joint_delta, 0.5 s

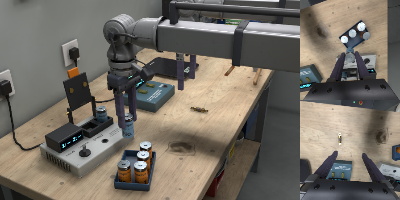R joints -10 109 122 0 -90 10, 673 -64 137, 0 0 -100, 0 100 0, 80. L joints 4 124 143 0 -90 -14, 715 221 137, 0 0 -100, 16 99 0, 32. Torso joints 786. Camera 286 840 597, 44 -76 -47, -87 -49 -3

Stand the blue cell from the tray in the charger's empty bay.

L483550550501503516496
